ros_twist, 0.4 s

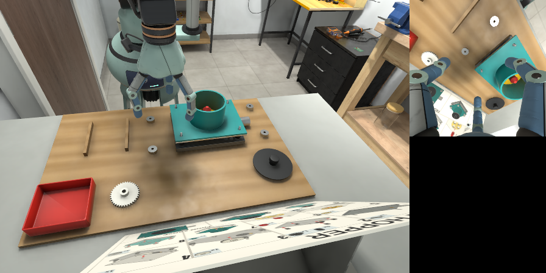R 488 84 146, 1 0 -100, -34 94 0, 111, tips 0 -63 146, 55 32 146, -55 32 147. Base. Camera 916 94 470, -69 14 -71, 15 99 5

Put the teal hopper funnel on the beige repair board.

twist: {linear: {x: -0.099, y: 0.213, z: 0.013}, angular: {x: 0.01, y: 0.00, z: -0.57}}
gripper: {position: 0.112}
thumb: {thumb_x: 0.000, thumb_y: 0.000, thumb_z: 0.000}
index: {index_x: 0.000, index_y: 0.000, index_z: 0.000}
middle: {middle_x: 0.000, middle_y: 0.000, middle_z: 0.000}
cmd_vel: {linear: {x: 0.000, y: 0.000}, angular: {z: 0.000}}
